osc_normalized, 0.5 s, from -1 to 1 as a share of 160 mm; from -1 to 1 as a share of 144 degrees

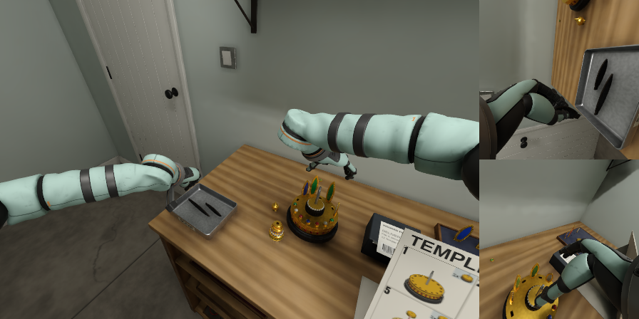R 612 -89 233, 38 0 -93, 1 -100 0, 81, tips 13 -10 103, 18 89 104, 3 90 105. L 560 325 142, 31 45 -84, -82 57 0, 0, tips 12 -32 104, 20 -46 105, 5 -44 106. Base. Head 15 31. Camera 131 25 597, 78 22 -59, 26 -97 -2

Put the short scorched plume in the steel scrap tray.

[0.000, 0.000, 0.000, 0.000, 0.000, 0.000, -1.00, 0.000, 0.000, 0.000, 0.000, 0.000, 0.000, 0.000, 0.000, 0.000, 0.001, 0.015, -0.426, 0.000, 0.000, 0.000, 1.00, 0.000, 0.000, 0.000, 0.000, 0.000, 0.000, 0.000, 0.000, 0.000, 0.000, 0.000, 0.000, 0.000, 0.000]
